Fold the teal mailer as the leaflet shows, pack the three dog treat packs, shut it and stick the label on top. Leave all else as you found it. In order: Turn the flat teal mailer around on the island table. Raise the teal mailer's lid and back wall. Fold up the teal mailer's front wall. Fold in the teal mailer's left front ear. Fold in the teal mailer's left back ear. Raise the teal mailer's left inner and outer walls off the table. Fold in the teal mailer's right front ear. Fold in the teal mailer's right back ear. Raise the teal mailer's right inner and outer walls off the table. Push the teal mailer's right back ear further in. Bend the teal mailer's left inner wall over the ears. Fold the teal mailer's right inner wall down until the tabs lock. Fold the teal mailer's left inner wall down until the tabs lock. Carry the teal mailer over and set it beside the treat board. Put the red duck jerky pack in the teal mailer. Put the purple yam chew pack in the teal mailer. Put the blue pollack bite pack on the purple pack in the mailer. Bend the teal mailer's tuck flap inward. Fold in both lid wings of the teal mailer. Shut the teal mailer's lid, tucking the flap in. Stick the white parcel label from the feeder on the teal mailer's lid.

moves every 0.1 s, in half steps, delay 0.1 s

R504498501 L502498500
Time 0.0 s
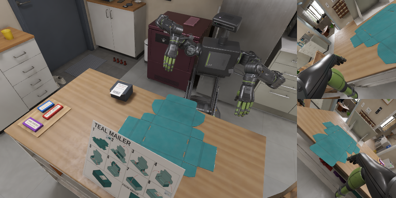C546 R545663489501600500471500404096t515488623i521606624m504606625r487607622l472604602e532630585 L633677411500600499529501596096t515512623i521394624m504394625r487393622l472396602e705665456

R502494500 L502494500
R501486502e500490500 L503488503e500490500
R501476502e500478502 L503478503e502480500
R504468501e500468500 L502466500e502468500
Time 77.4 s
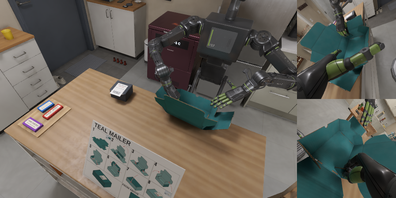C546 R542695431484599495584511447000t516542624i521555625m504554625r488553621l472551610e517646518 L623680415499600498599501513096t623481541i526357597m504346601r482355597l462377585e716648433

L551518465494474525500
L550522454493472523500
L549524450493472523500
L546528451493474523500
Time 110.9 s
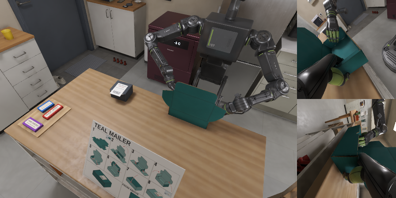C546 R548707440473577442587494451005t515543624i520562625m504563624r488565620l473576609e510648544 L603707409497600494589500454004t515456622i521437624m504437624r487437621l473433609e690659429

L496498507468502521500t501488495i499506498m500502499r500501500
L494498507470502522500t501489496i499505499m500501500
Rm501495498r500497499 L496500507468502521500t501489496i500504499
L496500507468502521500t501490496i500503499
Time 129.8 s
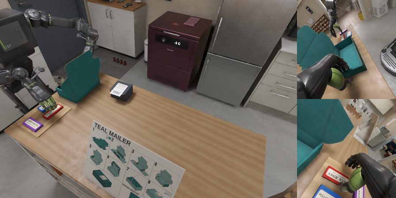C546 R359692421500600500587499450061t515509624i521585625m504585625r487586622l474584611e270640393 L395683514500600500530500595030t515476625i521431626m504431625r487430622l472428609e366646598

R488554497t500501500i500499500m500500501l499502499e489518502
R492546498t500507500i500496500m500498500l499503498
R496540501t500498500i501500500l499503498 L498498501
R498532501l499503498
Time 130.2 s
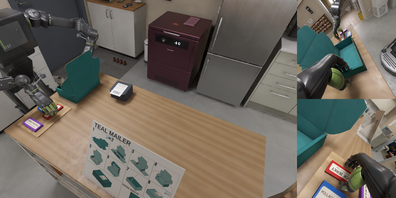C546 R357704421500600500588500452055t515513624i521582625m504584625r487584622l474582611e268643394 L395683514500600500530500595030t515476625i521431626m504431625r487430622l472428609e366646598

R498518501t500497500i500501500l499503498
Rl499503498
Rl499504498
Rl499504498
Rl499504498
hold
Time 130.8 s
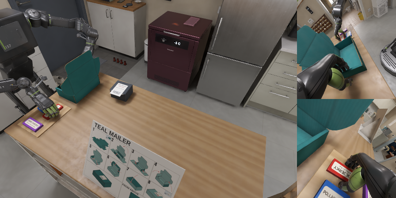C546 R357707421500600500588500452057t515511624i521583625m504583625r487584622l474582611e268645394 L395682514500600500530500595030t515476625i521431626m504431625r487430622l472428609e366646598

Rl499503498
R496500499m500500501l499503498
Rl499503498
Rl499504498
Rl499504498
Rm500501500l499504498
Rt500505500i500495500m500495500r500495500l499504498
Rl499504498
Rt500505500i500495500r500495500l499504498
Rt500504500i500495500m500495500r500495500l499503498
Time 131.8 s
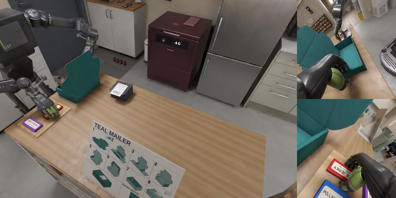C546 R357707421501600500588499452051t515514624i521579625m504580625r488580622l474582611e268645394 L395682514500600500530500595030t515476625i521431626m504431625r487430622l472428609e366646598

Rt500504500i500495500m500495500r500495500l499503498
Rt500504500i500495500m500495500r500495500l499507498
Rt500504500i500498500m500495500r500495500l499508498
Rt500499500i500501500m500495500r500495500
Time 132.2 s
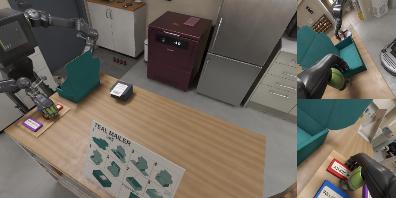C546 R357707421500600500588499452043t515517624i521575625m504575625r488575622l474583611e268645394 L395682514500600500530500595030t515476625i521431626m504431625r487430622l472428609e366646598

Rt500501500i500499500m500499500r500499500
Rt500507499i500496499r500499500
Rt500514498i500493499m500499499r500499500
Rt500517497i500493499m500498499r500498499
Rm500497499r500497499
Ri500492499m500496499
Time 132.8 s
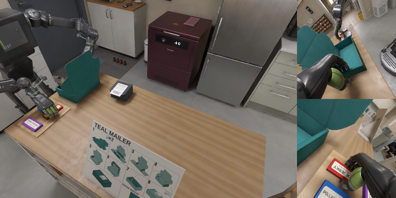C546 R357707421500600500588500452040t515518624i521574625m504574625r487573622l473590609e268645394 L395682514500600500530500595030t515476625i521431626m504431625r487430622l472428609e366646598

Rr500498499
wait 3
R498494500
R498480500
R500450500
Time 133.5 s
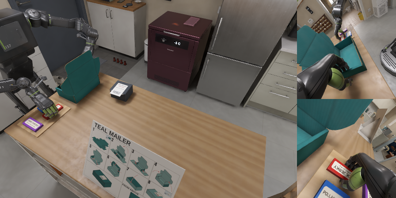C546 R357707421500600500588500452040t515518624i521573625m504573625r487573621l472590609e268645394 L395682514500600500530500595030t515476625i521431626m504431625r487430622l472428609e366646598

R500416502500498500500
R498420501
R498460501
hold
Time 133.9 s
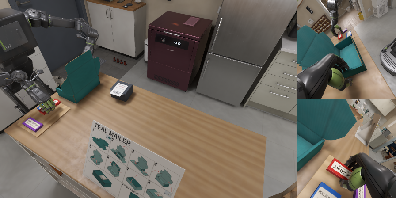C546 R357694421500600500588500453040t515518624i521573625m504573625r487573621l472590609e268640393 L395682514500600500530500595030t515476625i521431626m504431625r487430622l472428609e366646598

R498498500
R498498500
R505480515500490500500
R517448543500470500500e522474501
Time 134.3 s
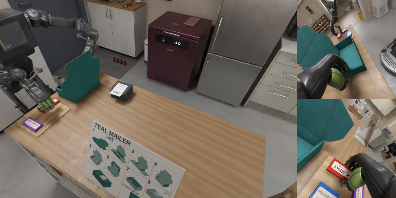C546 R357692421500600500588500453040t515518624i521573625m504573625r487573621l472590609e268639393 L395683514500600500530500595030t515476625i521431626m504431625r487430622l472428609e366646598

R518438554500454498500e517466498
R506454545500448498500
R493474529500448500500
R488486518500446500500
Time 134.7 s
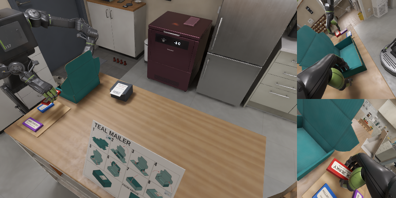C546 R360682430500600500598500481040t515518624i521573625m504573625r487573621l472590609e270634392 L395683514500600500530500595030t515476625i521431626m504431625r487430622l472428609e366646598

R485494511500446498500
R483498510502446499500
R485498513502446500500
R490498518500446500500
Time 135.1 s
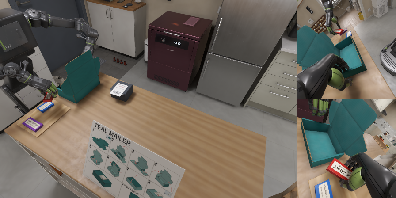C546 R357681433500600500598500521040t515518624i521573625m504573625r487573621l472590609e266632391 L395682514500600500530500595030t515476625i521431626m504431625r487430622l472428609e366646598

R499500531498448500500
R509502549500450500500
R525502567500458500500e564506523
R542502584500468498500e581504533
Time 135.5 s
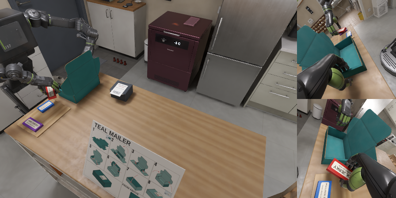C546 R357681438500600500585500553040t515518624i521573625m504573625r487573621l472590609e270633392 L395682514500600500530500595030t515476625i521431626m504431625r487430622l472428609e366646598

R551502590500474498500t499514497r501499500e589506543
R553502592500476500500
R554502593500476500500
R553500588500476498500
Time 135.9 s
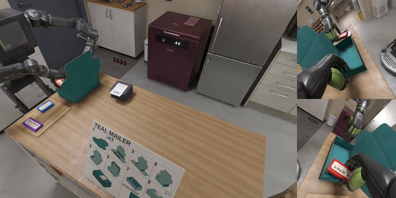C546 R369682459500600500567500574040t515519624i521573625m504574625r488573621l473590609e289634401 L395683514500600500530500595030t515476625i521431626m504431625r487430622l472428609e366646598

R553500590500476498500
R553502590500476500500e576502581
R548520577500480500500
R539548552500486498500
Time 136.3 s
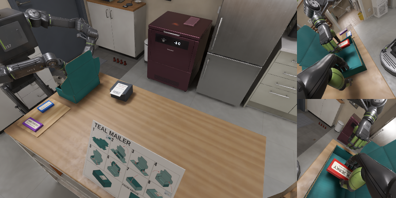C546 R381683479499600500552500585040t515519624i521573625m504574625r488574621l473590609e307636417 L395683514500600500530500595030t515476625i521431626m504431625r487430622l472428609e366646598

R525576526500492498500
R513590505
R505578495
R501548496
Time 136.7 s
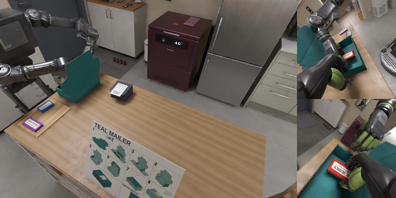C546 R388698486499600500546500589040t515519624i521573625m504574625r488574621l473590609e312644429 L395683514500600500530500595030t515476625i521431626m504431625r487430622l472428609e366646598

R498526500
R496522499
R496518499
hold
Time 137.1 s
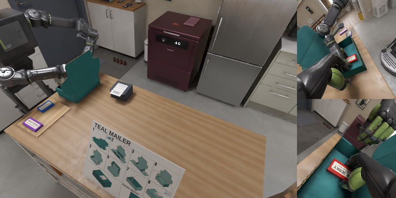C546 R389707486500600500546500589040t515519624i521573625m504574625r488574621l473590609e312649431 L395682514500600500530500595030t515476625i521431626m504431625r487430622l472428609e366646598

Rt501514498i499492498r500498500
hold
hold
hold
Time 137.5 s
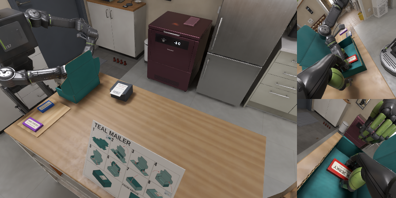C546 R389708486500600500546500589040t515518624i520573625m504573625r488573622l473590609e312650431 L395683514500600500530500595030t515476625i521431626m504431625r487430622l472428609e366646598

hold
R499496498
Re503494503
R496496499
hold
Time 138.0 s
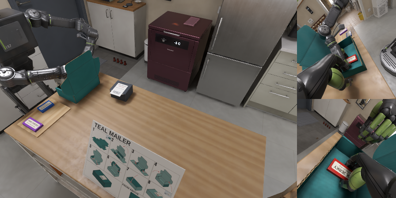C546 R389708486500600500546500589040t515518624i520573625m504573625r488573622l473590609e312649431 L395683514500600500530500595030t515476625i521431626m504431625r487430622l472428609e366646598

hold
Rt501511498i500494499m501497499
Rt500504500i500498500m500499500r500499500
R498496500t500499500i500501500m500501500r500501500l500501500
Rt500497500i500503500m500503500r500504500l500503499
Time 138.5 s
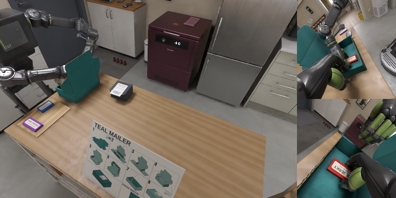C546 R389708486500600500546500589040t515518624i520574625m504574625r488573622l473590609e312649431 L395683514500600500530500595030t515476625i521431626m504431625r487430622l472428609e366646598

Rt500495500i500505500m500505500r500506500l500505498
Rt500485500i500516500m500516500r500515500l500508496
Rt500488500i500514500m500514500r500514500l500508496
Rl499504498
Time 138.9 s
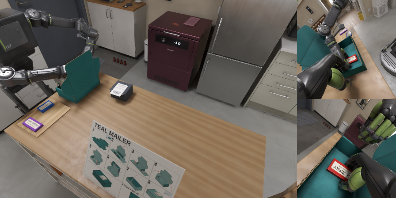C546 R389708486500600500546500589054t515511625i520581626m504580625r488580622l473594607e312649431 L395683514500600500530500595030t515476625i521431626m504431625r487430622l472428609e366646598

Rl499501500
Rl499497501
Rl500497501
hold
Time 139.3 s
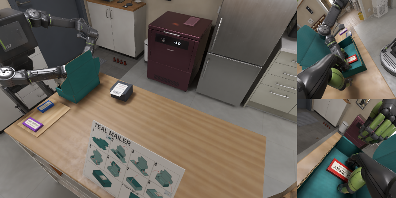C546 R389708486500600500546500589072t515503624i520590625m504590625r488590622l473595607e312649431 L395683514500600500530500595030t515476625i521431626m504431625r487430622l472428609e366646598

R496494499
R496478499
R496458499
R490436500
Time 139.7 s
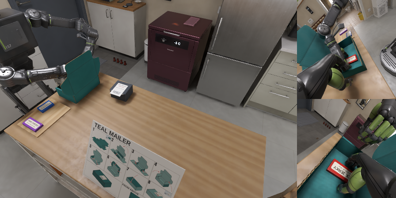C546 R389706486500600500546500589072t515503624i520590625m504590625r488590622l473592608e312648431 L395683514500600500530500595030t515476625i521431626m504431625r487430622l472428609e366646598

R482420498
R480412497i501500500e498454473
R475416492e495454470
R462448462500510500500e471472448
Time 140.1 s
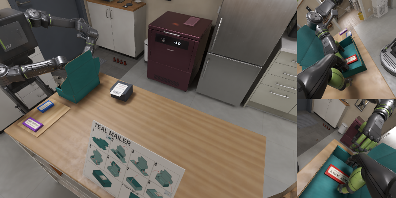C546 R386690486500600500546500589072t515503624i521590625m504590625r488590622l473592608e311640425 L395682514500600500530500595030t515476625i521431626m504431625r487430622l472428609e366646598

R449478429500518500500e447490428
R442494413502522500500l500499501e432496423
R441496410502524500500
R442494415500522502500l500500501
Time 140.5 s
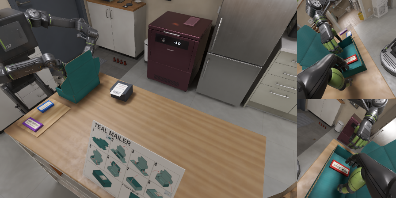C546 R376684473501600500556500583072t515503624i521590625m504590625r488590622l473592608e301636410 L395683514500600500530500595030t515476625i521431626m504431625r487430622l472428609e366646598

R443494417500522502500l500501500
R442496415500522500500
R442496413500522500500e414488453
R442494413500522502500
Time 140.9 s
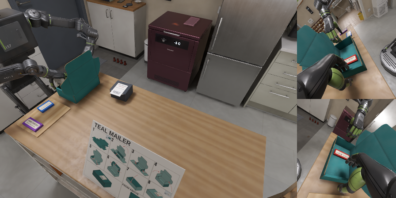C546 R364683454501600500570499572072t515503624i521590625m504590625r488590622l473592608e283635397 L395682514500600500530500595030t515476625i521431626m504431625r487430622l472428609e366646598

R444494413500520502500
R449496408500502500500
R459492402500482500500
R462492399500472500500
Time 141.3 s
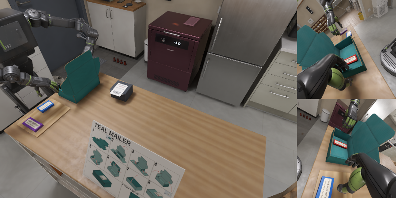C546 R352682435501600500577499564072t515503624i521590625m504590625r488590622l472592608e264633390 L395682514500600500530500595030t515476625i521431626m504431625r487430622l472428609e366646598

R461492401500470500500
R461492401498472500500e481492495
R462498405498472500500e490494498
R469516423498478500500e500504500
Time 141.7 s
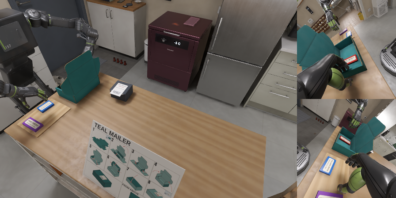C546 R345681415500600501564499577072t515503624i521590625m504590625r488590622l472592608e256632389 L395683514500600500530500595030t515476625i521431626m504431625r487430622l472428609e366646598

R478540444500484502500e505512503
R482550453500486502500
R483546457498486500500
R489528475
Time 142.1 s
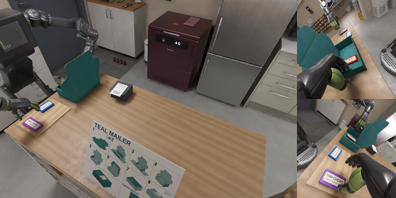C546 R339686399500600501552499586072t515503624i521590625m504590625r488590622l472592608e256634389 L395682514500600500530500595030t515476625i521431626m504431625r487430622l472428609e366646598

hold
R498498501
hold
hold
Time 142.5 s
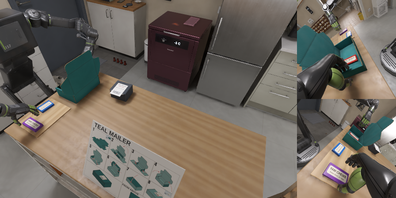C546 R337692394500600500548500588072t515503624i521590625m504590625r488590622l472592608e257636389 L395682514500600500530500595030t515476625i521431626m504431625r487430622l472428609e366646598

hold
R500498502
R501498504
hold
hold
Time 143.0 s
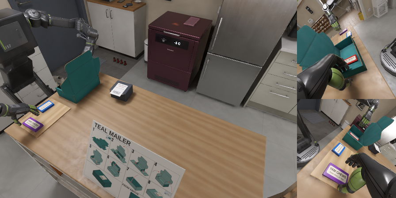C546 R338692395500600500548500588072t515503624i521590625m504590625r488590622l472592608e257636389 L395682514500600500530500595030t515476625i521431626m504431625r487430622l472428609e366646598

R498498501
hold
R496512501
R493538503500498500500
R493552503
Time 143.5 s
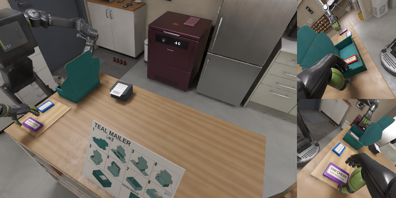C546 R337694395500600500548500588072t515503624i521590625m504590625r488590622l472592608e257636390 L395682514500600500530500595030t515476625i521431626m504431625r487430622l472428609e366646598

R495548503
R498540501
R498536501
R498526501
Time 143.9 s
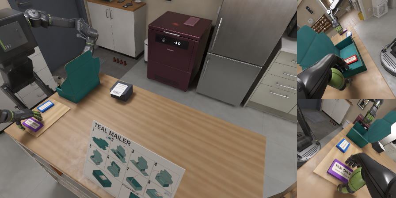C546 R337704395500600500547500588072t515503624i521590625m504590625r488590622l472592608e257641391 L395682514500600500530500595030t515476625i521431626m504431625r487430622l472428609e366646598

R498510501
hold
hold
Rt500505500i500494500m500495500r500495500l500493501
hold
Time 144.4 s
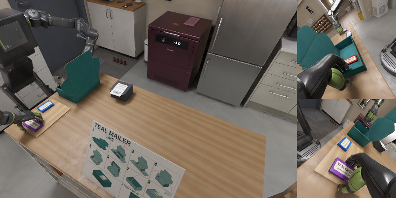C546 R337707395500600500547500588072t515503624i521590625m504590625r488590622l473592608e258642391 L395682514500600500530500595030t515476625i521431626m504431625r487430622l472428609e366646598

Rt500505500i500494500m500495500l500493501
Rt500505500i500495500m500495500r500495500l500495500
Rt500505500i500495500m500495500r500495500l500495500
Ri500495500m500495500r500495500l500496500
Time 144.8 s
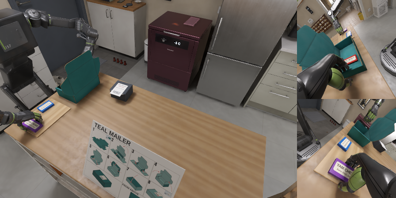C546 R337707395500600500547500588058t515510624i521583625m504584625r488584622l473582609e258642391 L395682514500600500530500595030t515476625i521431626m504431625r487430622l472428609e366646598

Rt500504500i500495500m500495500r500495500l500496500
Rt500504500i500495500m500495500r500495500l500496500
Rt500499500i499500500m500495500r500495500l500496500
Rt500505500i500498500m500500499r500499500l500498500
